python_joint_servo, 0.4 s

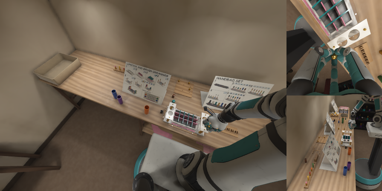R joints 22 12 139 1 29 64, 377 -129 961, 0 0 -100, 5 -100 0, 13, tips 0 -15 146, 14 -5 146, 8 12 146, -8 12 146, -14 -5 146. Torso joints 742. Base. Camera 6 212 1676, 52 20 -83, 36 -93 0
arm.servo_j([0.391, 0.208, 2.426, 0.013, 0.505, 1.114])
arm.gripper.move(0.013)
arm.move_thumb(0.000, -0.015, 0.146)
arm.move_index(0.014, -0.005, 0.146)
arm.move_middle(0.008, 0.012, 0.146)
arm.move_ring(-0.008, 0.012, 0.146)
arm.move_little(-0.014, -0.005, 0.146)
torso.move(0.742)
base.move(0.000, 0.000, 0.000)

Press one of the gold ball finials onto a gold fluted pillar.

arm.servo_j([0.393, 0.247, 2.430, -0.001, 0.465, 1.123])
arm.gripper.move(0.000)
arm.move_thumb(0.000, -0.011, 0.143)
arm.move_index(0.004, -0.001, 0.141)
arm.move_middle(0.003, 0.004, 0.141)
arm.move_ring(-0.003, 0.005, 0.142)
arm.move_little(-0.006, -0.001, 0.142)
